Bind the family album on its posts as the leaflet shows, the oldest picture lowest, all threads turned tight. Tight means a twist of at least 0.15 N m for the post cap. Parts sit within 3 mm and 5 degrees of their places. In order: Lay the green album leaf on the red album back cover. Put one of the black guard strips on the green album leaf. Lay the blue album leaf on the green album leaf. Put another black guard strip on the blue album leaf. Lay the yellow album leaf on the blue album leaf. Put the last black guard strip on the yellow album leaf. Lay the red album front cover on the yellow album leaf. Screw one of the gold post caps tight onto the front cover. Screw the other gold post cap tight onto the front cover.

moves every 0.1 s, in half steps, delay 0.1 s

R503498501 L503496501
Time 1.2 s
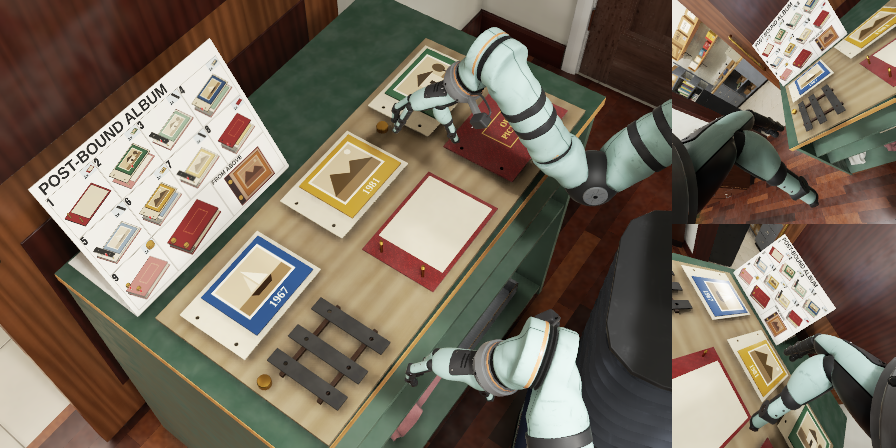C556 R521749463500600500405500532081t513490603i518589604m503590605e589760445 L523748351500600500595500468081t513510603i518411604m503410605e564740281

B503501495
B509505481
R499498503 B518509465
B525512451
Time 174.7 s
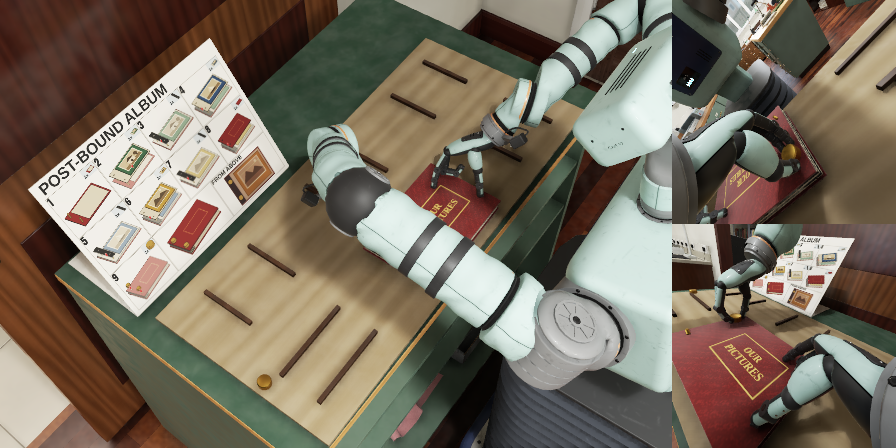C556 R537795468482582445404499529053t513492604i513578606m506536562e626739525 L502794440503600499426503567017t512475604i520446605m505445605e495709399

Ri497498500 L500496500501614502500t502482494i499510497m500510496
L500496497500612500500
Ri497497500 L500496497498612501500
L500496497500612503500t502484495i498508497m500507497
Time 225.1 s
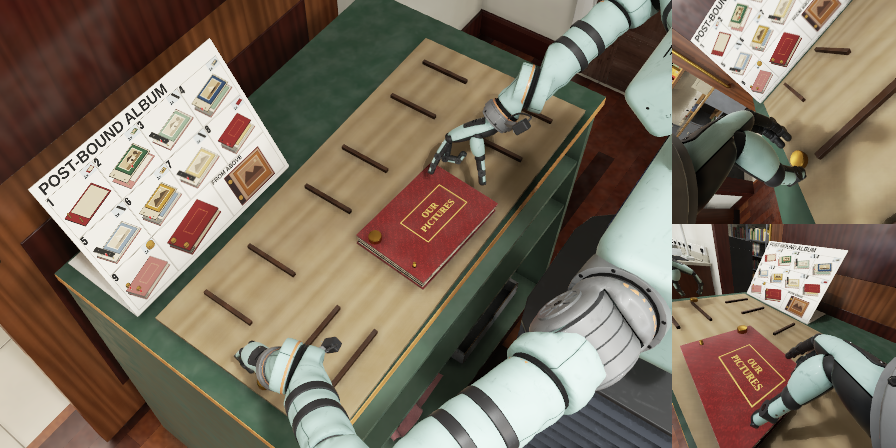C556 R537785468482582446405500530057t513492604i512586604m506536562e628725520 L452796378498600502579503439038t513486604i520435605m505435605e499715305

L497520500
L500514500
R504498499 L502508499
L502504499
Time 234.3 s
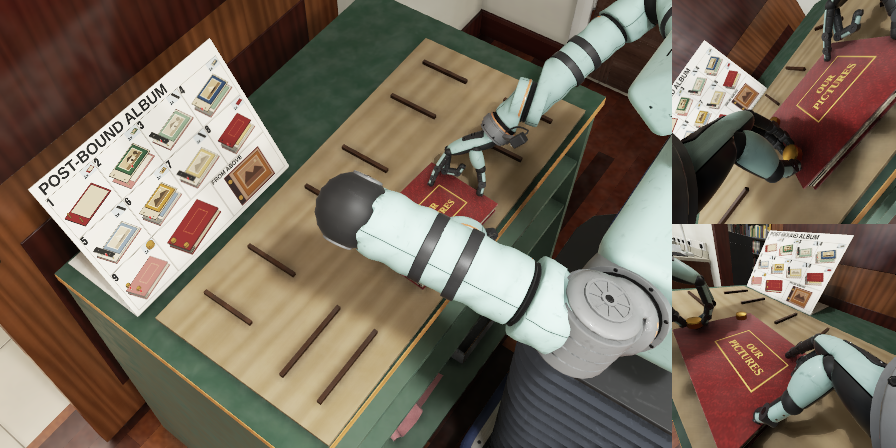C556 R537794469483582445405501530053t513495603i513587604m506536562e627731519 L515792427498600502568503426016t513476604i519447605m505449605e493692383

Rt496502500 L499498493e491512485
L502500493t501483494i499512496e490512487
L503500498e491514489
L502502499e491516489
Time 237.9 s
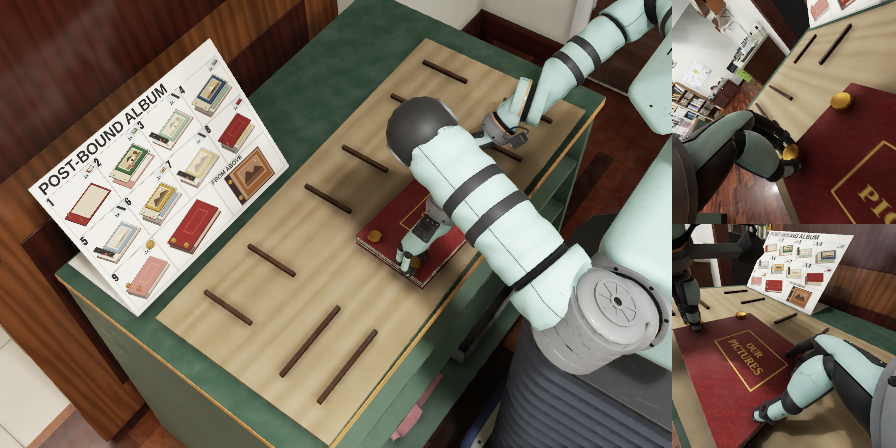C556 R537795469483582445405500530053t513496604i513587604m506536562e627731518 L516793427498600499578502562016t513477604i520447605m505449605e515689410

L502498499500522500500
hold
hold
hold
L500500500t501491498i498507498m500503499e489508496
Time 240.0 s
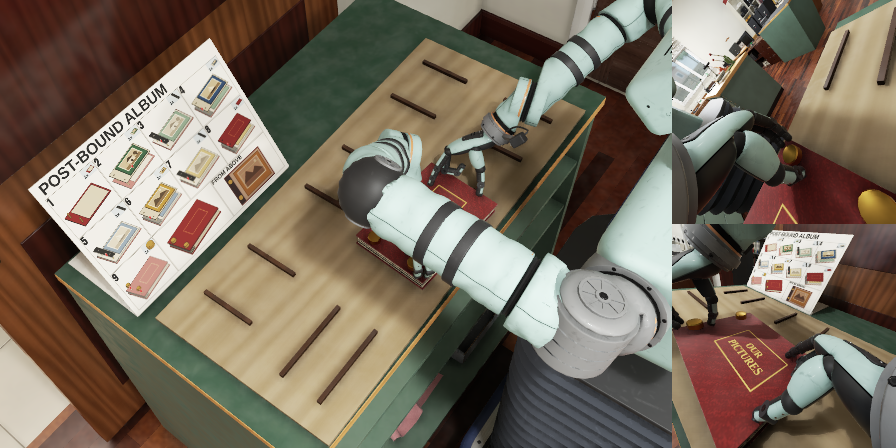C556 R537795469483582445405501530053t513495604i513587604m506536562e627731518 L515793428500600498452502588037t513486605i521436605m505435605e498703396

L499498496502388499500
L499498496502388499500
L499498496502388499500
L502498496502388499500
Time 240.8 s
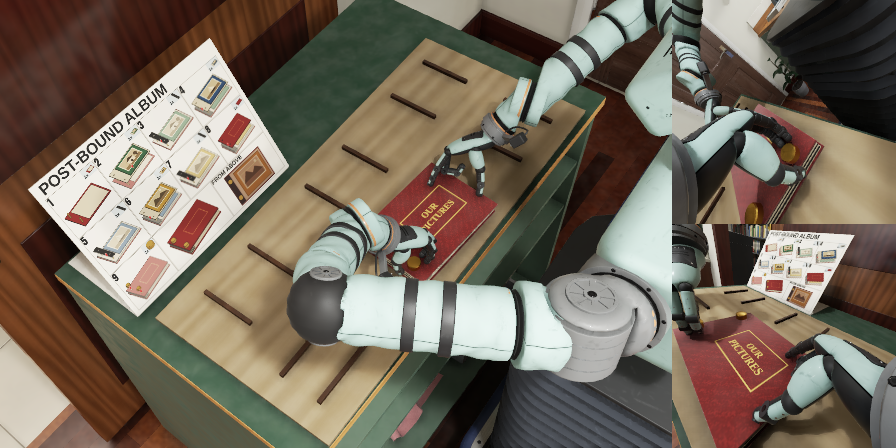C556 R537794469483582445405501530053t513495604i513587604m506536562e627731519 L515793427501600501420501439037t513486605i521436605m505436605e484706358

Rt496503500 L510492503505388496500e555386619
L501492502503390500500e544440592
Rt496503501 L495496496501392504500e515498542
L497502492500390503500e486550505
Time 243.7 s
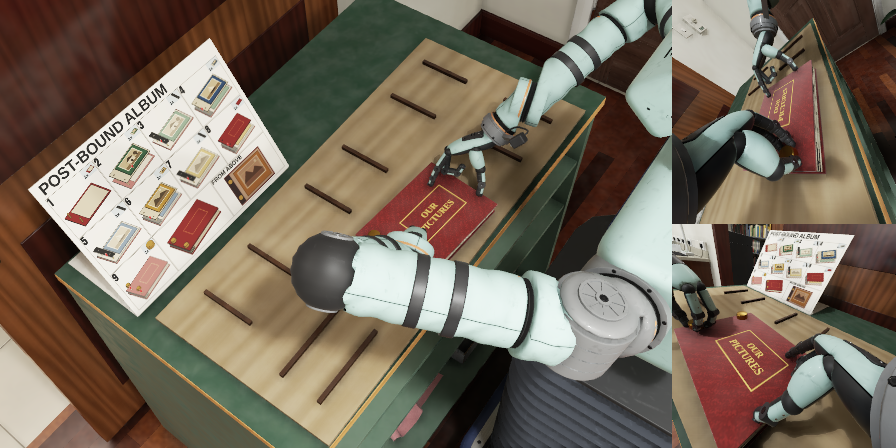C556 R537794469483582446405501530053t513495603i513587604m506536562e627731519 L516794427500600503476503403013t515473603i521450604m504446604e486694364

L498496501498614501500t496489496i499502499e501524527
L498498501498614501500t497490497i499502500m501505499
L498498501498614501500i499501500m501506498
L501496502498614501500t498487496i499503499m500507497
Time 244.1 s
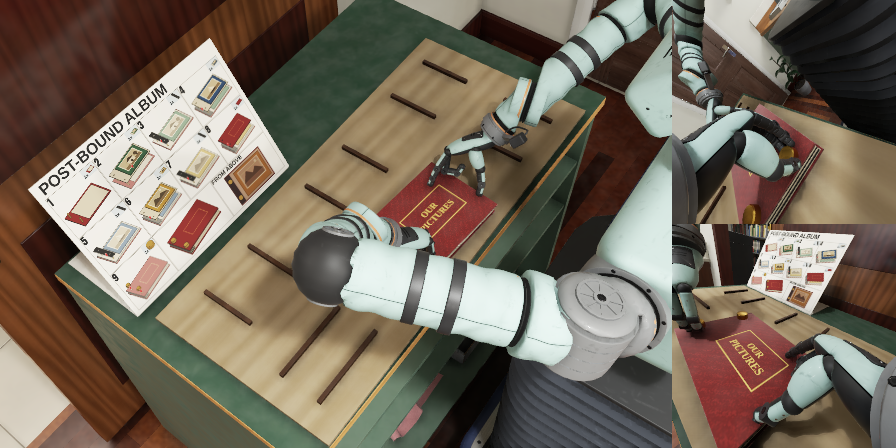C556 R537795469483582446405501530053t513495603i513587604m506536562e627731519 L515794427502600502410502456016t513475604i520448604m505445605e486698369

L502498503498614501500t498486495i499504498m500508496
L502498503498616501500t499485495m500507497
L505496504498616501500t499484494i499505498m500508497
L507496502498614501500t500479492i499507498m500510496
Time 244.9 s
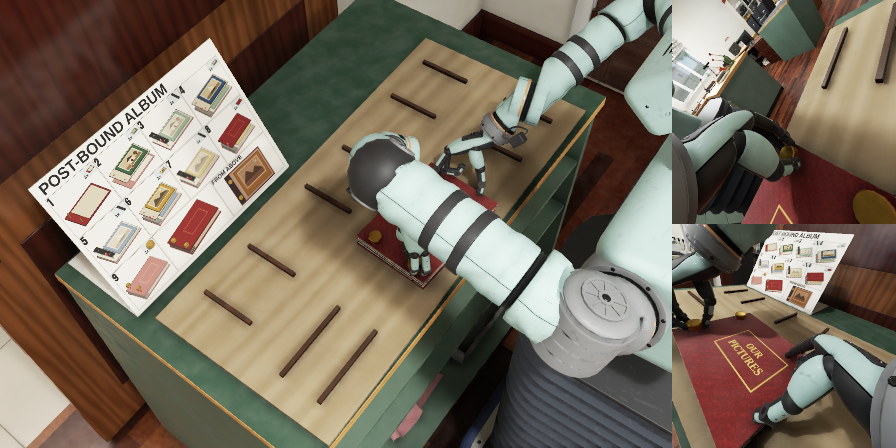C556 R537795469483582445405501530054t513495603i513587604m506536562e627731518 L515794427501600499472501596015t514474604i521448605m505445605e505697403

L503496498500616503500t498483494i498507498m500510496
L503496498498616501500t498485494i499506498m500509496e532474518
L502496496498614501500t498485495i499505498e508482501
L502496496498612501500t498486496m500508497e511476501
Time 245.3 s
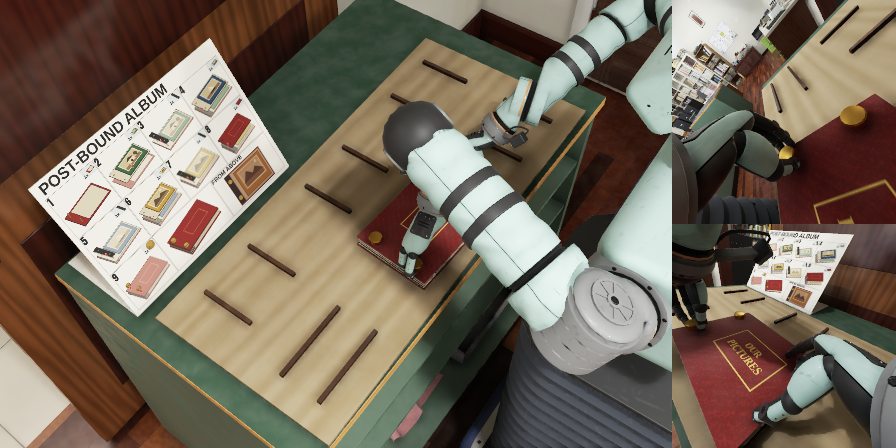C556 R537795469483582445405501530053t514495603i513587604m506536562e627731518 L515794428498600498556502583015t513474604i520448605m505445605e515691410

L502496496500580500500t498485495i499504499
L502496496500534500500t499483495
Rt494502500 Lt499484495
hold
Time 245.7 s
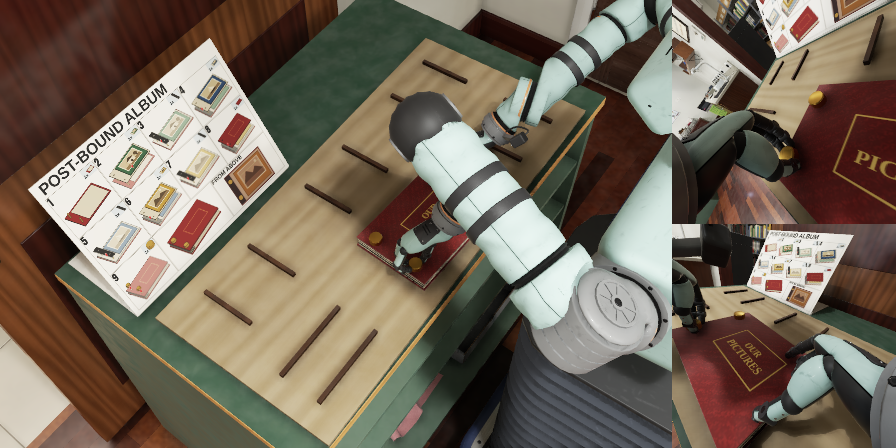C556 R537795469483582445405500530053t514496604i513587604m506536562e627731518 L516794428498600499592502539016t513475604i520448605m505445605e517687410

hold
Lt499490497i499503499m500505498
Rt494502499 Lt500498500i500501500m500501500
Lt500501500i500499500m500499500
Lt500501500i500498500m500498500
Rt494503500 Lt500501500i500498500m500498500
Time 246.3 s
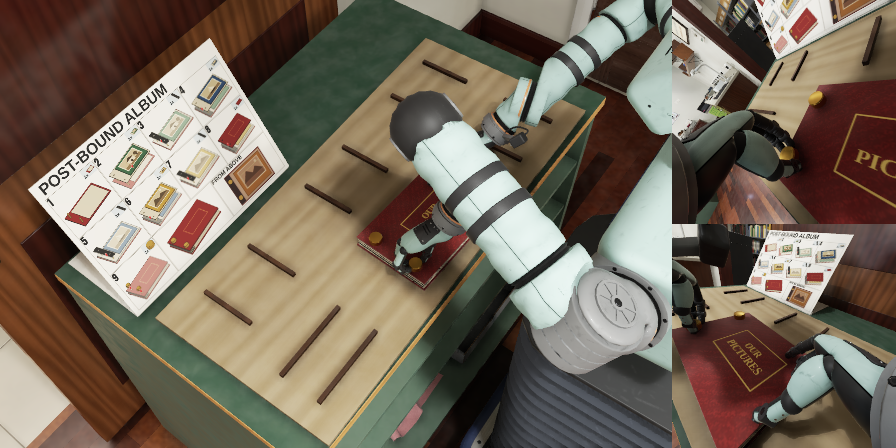C556 R537795469483582445405501530054t513495603i513587604m506536562e627731518 L516794428497600499592503539019t513477605i520447605m505444605e517687410

Lt499502500i500497500m500497500
Lt499507499i500493500m500493500
Lt499509499i500491500
Rt494503500 Lt500507500
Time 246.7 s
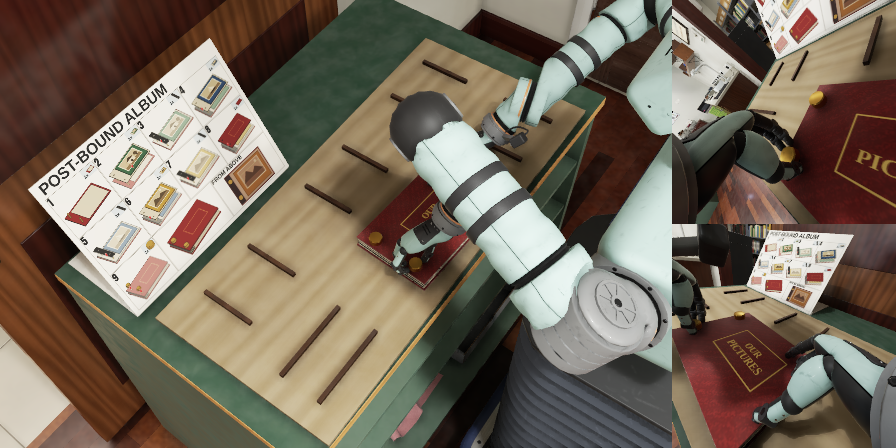C556 R537795469483582445405501530054t513495603i513587604m506536562e627731518 L516794428497600499592503539028t513481604i520442605m505439605e517687410

Lt500503500
hold
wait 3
L500498497500494500500
L500496497500480500500
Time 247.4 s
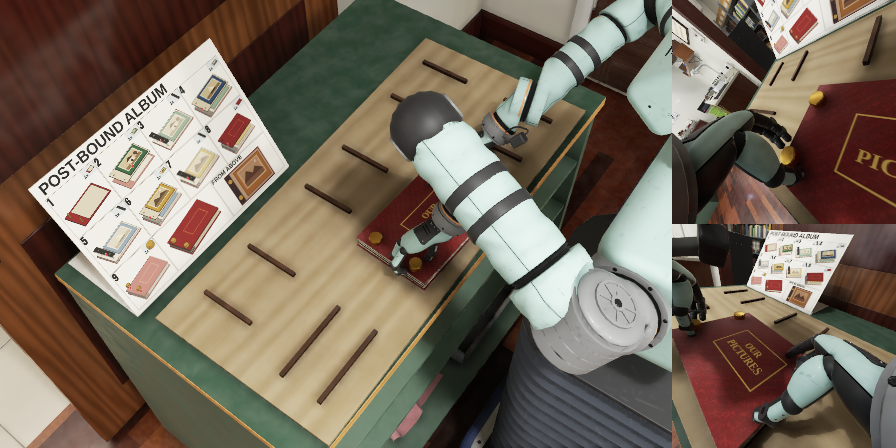C556 R537795469483582445405501530053t513495603i513587604m506536562e627731518 L516794428497600499592503539037t512486604i520436605m505436605e517687410

L499494498501460502500
L497496500503430500500
L499498498502406499500
L498498497500398497500
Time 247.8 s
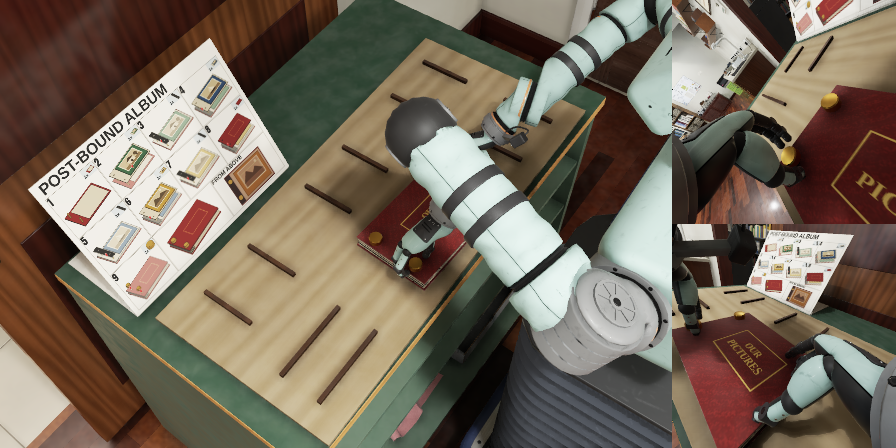C556 R537795469483582445405500530053t513495603i513587604m506536562e627731518 L516793428497600499575503566037t512486604i520436605m505436605e514690410

L499498498502396499500
L499498498500396500500
L499498496499396498500
L499498496502398499500
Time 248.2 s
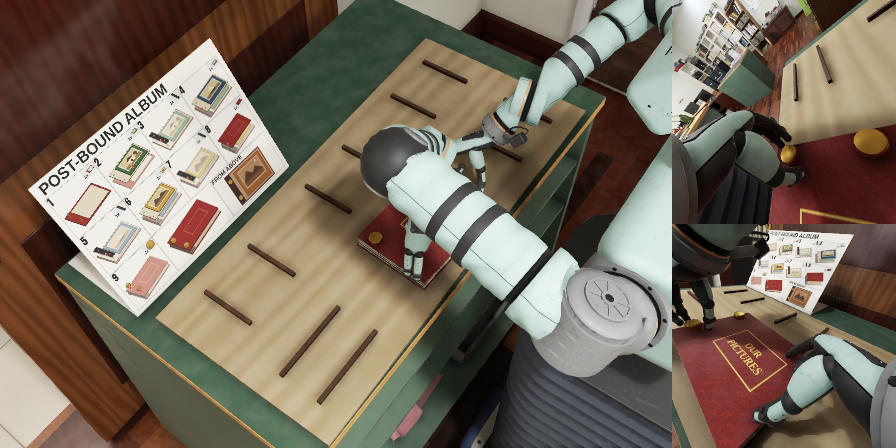C556 R537795469483582445405501530053t513495603i513587604m506536562e627731518 L516793428499600498504502600037t512486604i520436605m505436605e506698404

L498498497502398499500
L498498497502396499500
L499498496502396499500
L499500496502396499500
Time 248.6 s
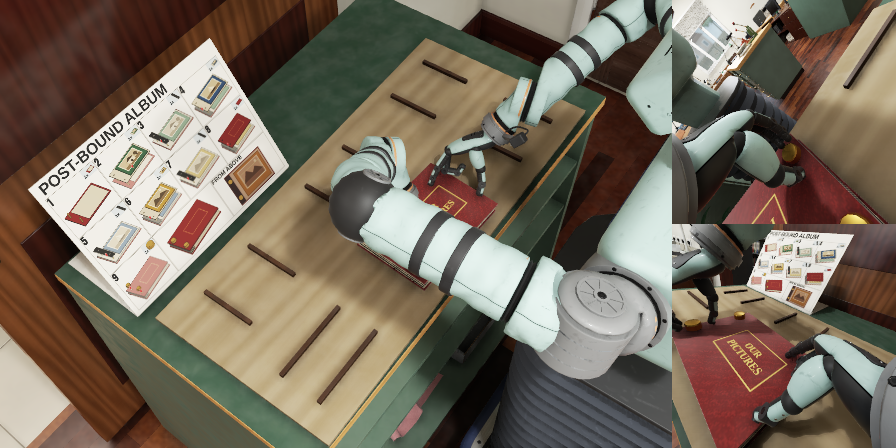C556 R537795469483582445405501530053t513495603i513587604m506536562e627731518 L515793428501600498431502572037t512486604i520436605m505436605e495705392

L499500496503396500500
L500498497503396500500
L502496496502396499500
L502498496502396499500e483486419
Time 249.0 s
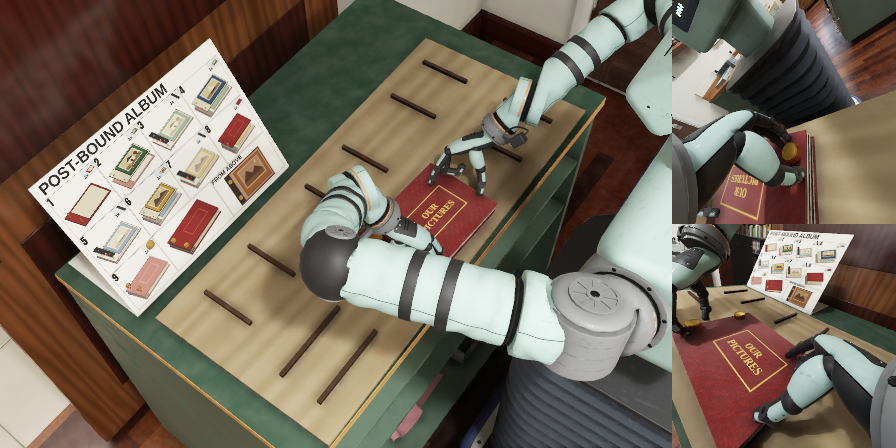C556 R537795469483582445405501530053t513495603i513587604m506536562e627731518 L515793427501600500400501501037t512486604i520436605m505436605e486708372

L502498499503396500500
L502498499503396500500
L507496499504396499500
Re502508499 L511494501504396499500e535402581
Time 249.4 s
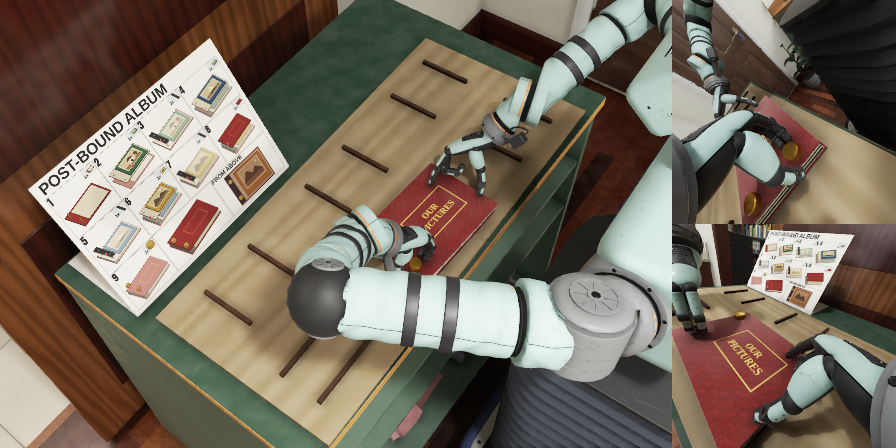C556 R537795469483582445405501530053t513495603i513587604m506536562e627731518 L515794427501600501430501428037t512486604i520436605m505436605e484701360

Re502508499 L506492501504396499500m501500500e537432583
L496496498502396503500e521480550
Rt495502500 L498498497500396503500e494532512
L499502493498396504500e478574492
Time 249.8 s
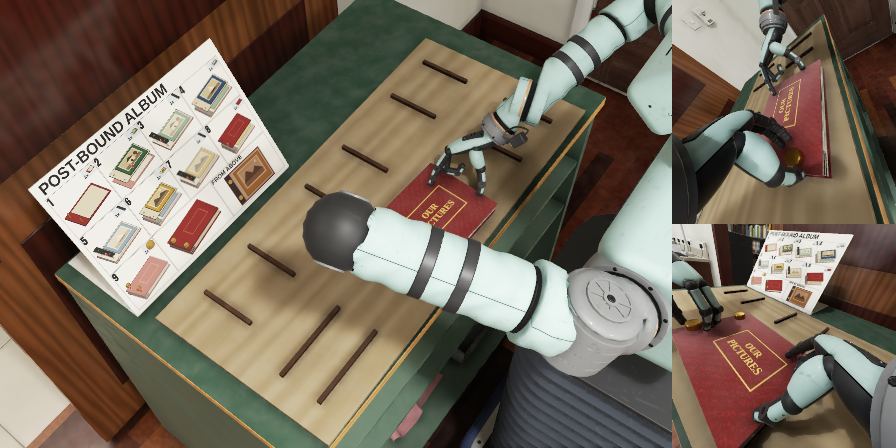C556 R537795469483582445405501530053t513495603i513587604m506536562e627731518 L516793428501600504504504400037t512486604i520436605m506436605e490688374

L503504490497410502500e482582496
L502498493500452503500e493548501
L505498496500488503500
hold
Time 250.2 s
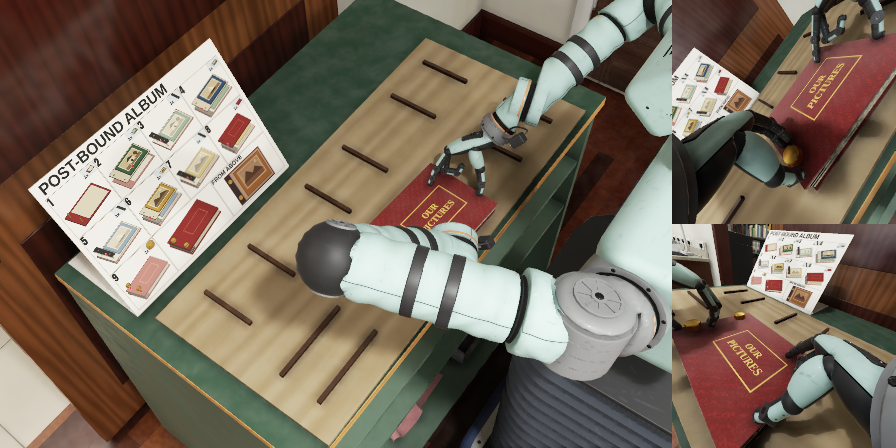C556 R537795469483582445405501530054t513495603i513587604m506536562e627731519 L515794427499600503561503421037t512486604i520436605m506436605e487701372

Rt496502499
L502496499501500502500
Rt496502500
hold
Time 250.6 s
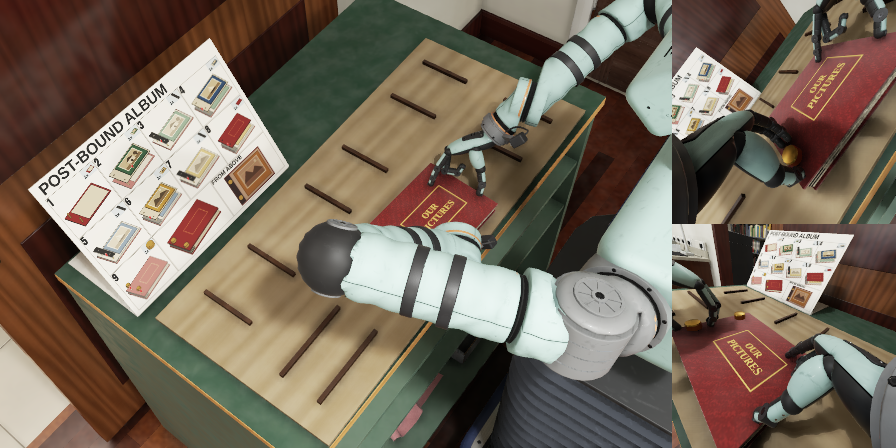C556 R537795469483582445405501530054t513495603i513587604m506536562e627731519 L516794427498600503562503421037t512486604i520436605m506436605e487702373

hold
Lt500499500m500501500
L502498496t500494500i500506500m500506500
Lt500489500i500511500m500510500
Lt501490499i500504500m499504499
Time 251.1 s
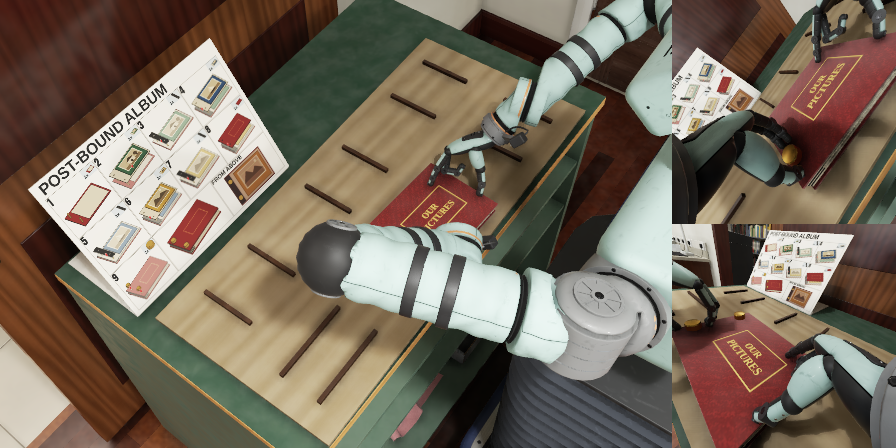C556 R537795469483582445405500530054t513495603i513587604m506536562e627731519 L516794427498600503561503421031t512483604i520439605m506439605e487702373

L502496499t500501500m500501500
Lt500503500i500503500m500503500
Lt501488497i499508498m500507498
L500498497500504500500t503470489i498516495m499514494
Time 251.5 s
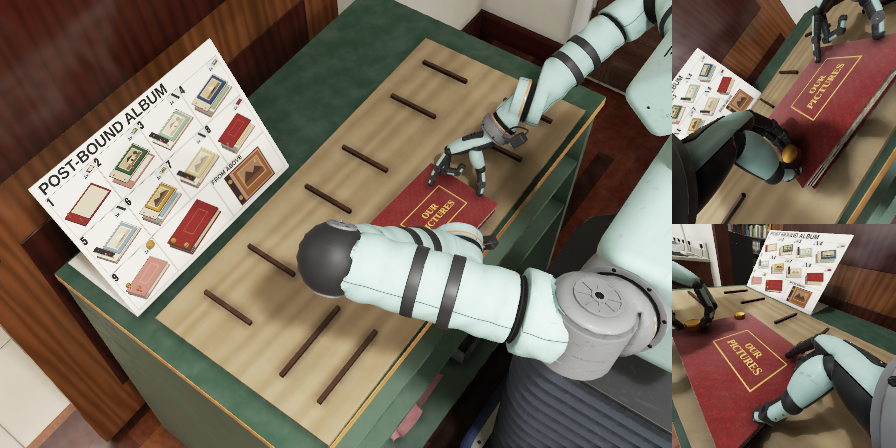C556 R537795469483582445405501530054t513495604i513587604m506536562e627731519 L516793427498600503561503421023t512480604i520444605m506444605e487702373

L500498497500520500500t505461480i497519492m499519490
L500498497500542500500t505464481
L499496498500572500500i498519492m498519491e497464467
L499496498500600500500t504467483i498517493m495518492
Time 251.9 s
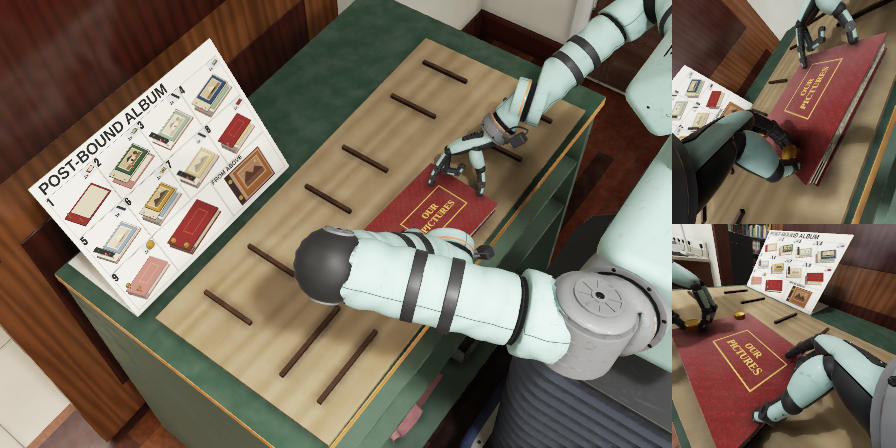C556 R537795469483582445405501530054t513495604i513587604m506536562e627731519 L516794427498600503541503409016t513475604i519447604m510446604e486700370

L500496500500612500500t504470486i497514495m495515493
L500496500500614500500t504476490i496509497m496513495
L499496498498616501500t503481493i498507498m498510496
L499498498498614501500t501484494i499507498m499508497
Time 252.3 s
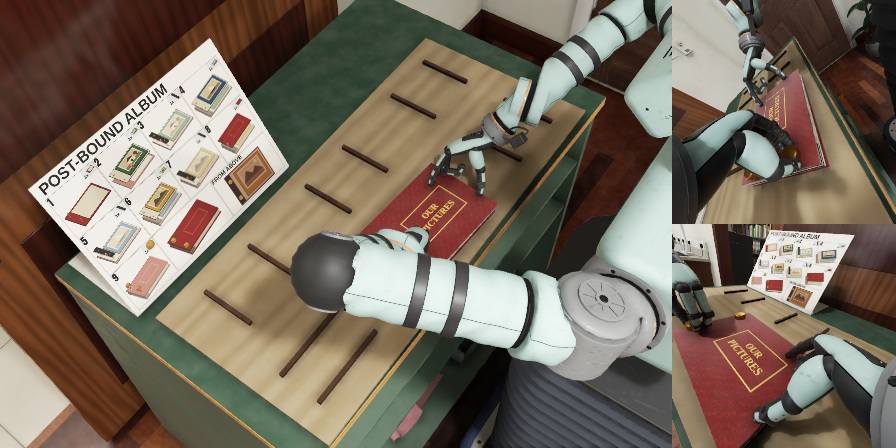C556 R537795469483582445405501530054t513495604i513587604m506536562e627731519 L516794427500600503459503409016t514475604i519447605m506446605e486694364

L499498498497614500500t499487496i500506499m499506498
Rt497502499 L499498498497614500500t498488497
L500498500500614500500i499507498
L500498500500614500500t499488496m500508497
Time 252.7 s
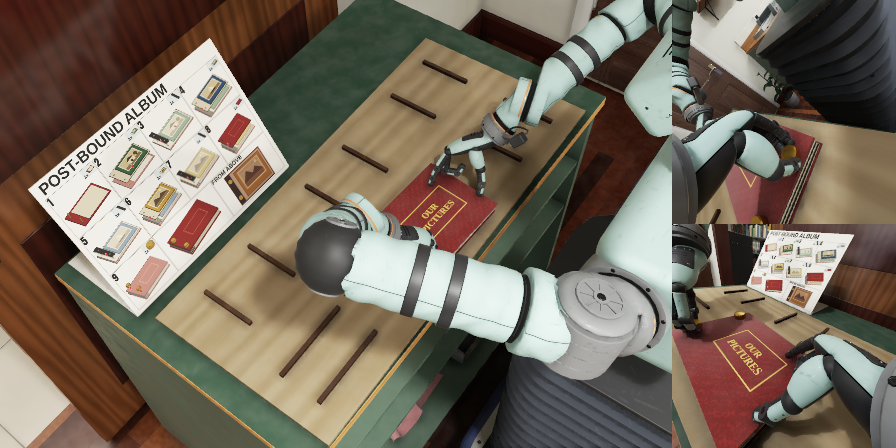C556 R537795469483582445405501530054t514495603i513587604m506536562e627731519 L516794427502600502404502473016t514475604i520447605m505446605e487697371

L500498500498614501500t499488496i499506498m500507497
Rt496502500 L501498502498614501500
L501496502498614501500t500485495i499507498m500508497
L503496500498614501500t500482494i499508497m500510496
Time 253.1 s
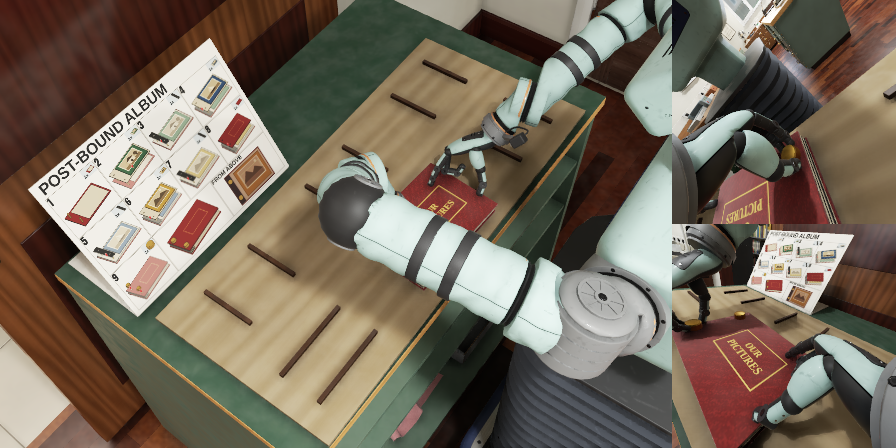C556 R537795469483582445405500530054t514495603i513587604m506536562e627731519 L516794427502600500417502556016t513475604i520447605m505446605e494700388

Rt496502500 L503496500500614503500t500481493i498509497
L502496499500614503500t500480493i498510497m500511496
L502496499500614503500e565470558
L503496498500614503500
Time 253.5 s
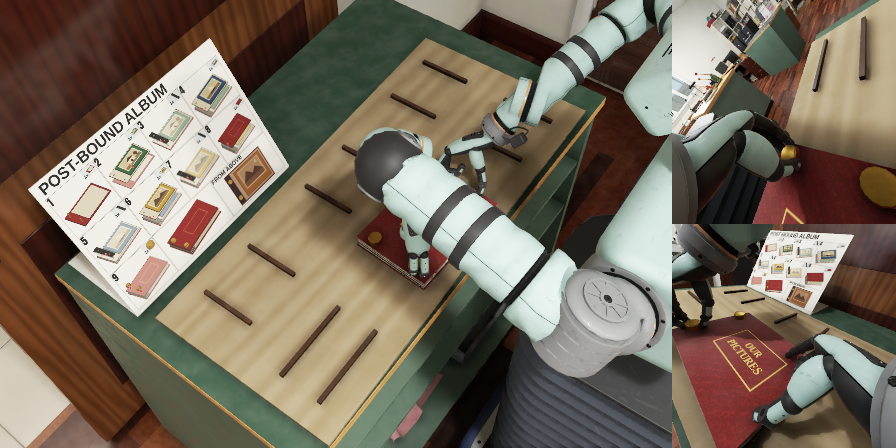C556 R537795469483582445405500530054t514495603i513587604m506536562e627731519 L516794427501600499489502599016t513475604i520448605m505446605e505697404

L503496498500616503500t500481493i499509497e546470530
L502496496498616501500t499483495i499508498m500509497e525478513
L500496497498614501500t499485495i499506498m500507497e512478503
L503496498500606500500t499486496e506482498
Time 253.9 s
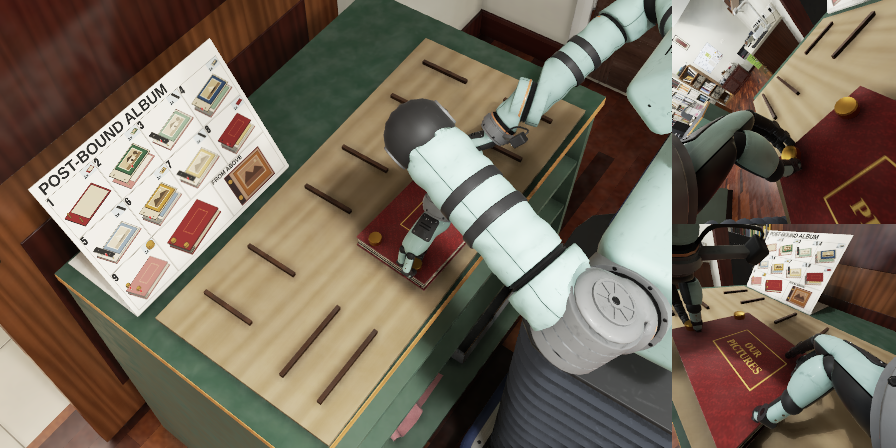C556 R537795469483582445405500530053t514495603i513587604m506536562e627731518 L516794427498600498569503572016t513476604i520448605m505446605e515690410

L505496496500566500500t499489497i499504499m500505498
Lt498490497
L500496497500504500500i499504499
hold
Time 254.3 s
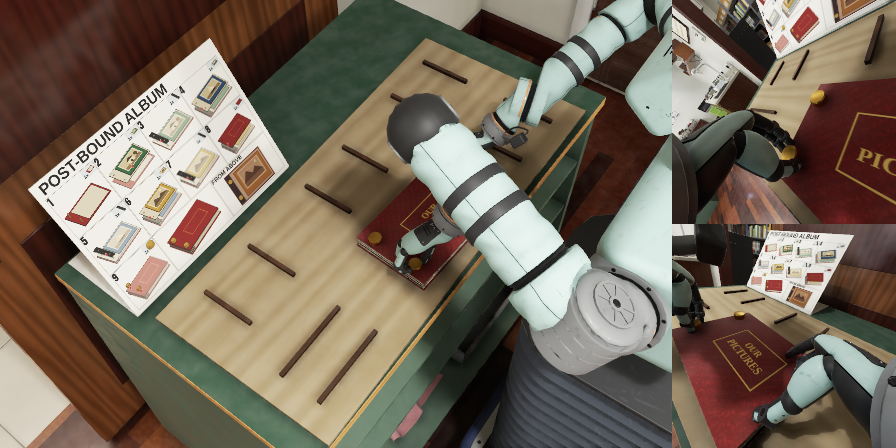C556 R537795469483582445405500530054t514495603i513587604m506536562e627731519 L516794427497600499592503539017t513476604i520447605m506446605e516687410

hold
Lt499495499i500502499m500503499
Lt501500500i501500500m500501500
Lt500501500i500499500m500499500
Lt500501500i500498500m500498500
Lt499502500i499497500m500497500
Lt499503500i500497500m500497500
Lt500508500i500491500m500492500
